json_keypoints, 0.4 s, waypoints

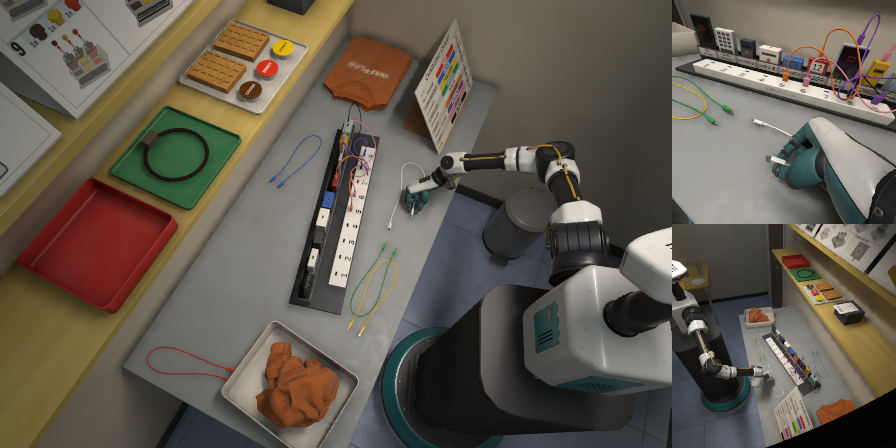R 305 -497 19, 3 48 -88, 100 -6 0, 0, tips 16 36 125, 16 55 126, 7 44 66, -10 42 58, -21 41 53. Base. Camera 485 274 1352, 5 -45 -89, -99 -16 2
{"arm": {"points": [301.0, -554.6, 124.3, 295.1, -496.3, 19.0, 315.1, -497.6, 19.1], "thumb": [16.5, 36.3, 124.7], "index": [16.1, 54.9, 126.1], "middle": [6.6, 44.2, 65.6], "ring": [-9.7, 41.9, 58.4], "little": [-21.4, 41.2, 52.8]}, "base": [0.0, 0.0, 0.000]}

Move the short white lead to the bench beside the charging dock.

{"arm": {"points": [301.8, -549.3, 120.7, 295.8, -491.3, 15.4, 315.7, -492.6, 15.4], "thumb": [17.4, 43.4, 122.7], "index": [17.2, 47.4, 123.7], "middle": [6.6, 44.1, 65.0], "ring": [-9.8, 41.9, 58.4], "little": [-21.8, 41.1, 52.2]}}
